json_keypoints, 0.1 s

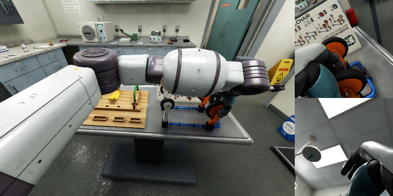R 599 -557 308, 57 81 13, 0 -16 99, 50, tips 22 23 153, 30 93 155, 6 93 155. L 686 -322 152, -1 -9 -100, -100 3 0, 51, tips 21 -22 153, 34 -94 154, 9 -94 155. Base. Head 3 36. Camera 262 5 514, 81 4 -59, 5 -100 0
{"right": {"points": [531.0, -654.4, 292.0, 599.0, -551.1, 273.3, 599.0, -562.5, 342.8], "thumb": [21.5, 22.7, 153.3], "index": [29.7, 93.4, 154.7], "middle": [5.9, 93.4, 154.5]}, "left": {"points": [686.7, -311.0, 271.4, 650.3, -320.9, 152.0, 721.6, -323.0, 151.8], "thumb": [21.2, -22.3, 153.4], "index": [33.7, -94.3, 154.3], "middle": [9.1, -93.8, 154.6]}, "base": [0.0, 0.0, 0.000], "head": [0.053, 0.628]}

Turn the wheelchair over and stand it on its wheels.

{"right": {"points": [530.9, -654.4, 292.2, 598.9, -551.1, 273.2, 598.9, -562.5, 343.2], "index": [29.7, 93.7, 154.7], "middle": [5.9, 93.6, 154.5]}, "left": {"points": [686.8, -313.0, 252.3, 658.9, -323.3, 132.8, 713.8, -324.9, 132.7], "thumb": [21.2, -32.1, 153.4], "index": [33.7, -85.0, 154.3], "middle": [9.1, -84.1, 154.6]}, "base": [0.0, -0.1, 0.000], "head": [0.050, 0.630]}
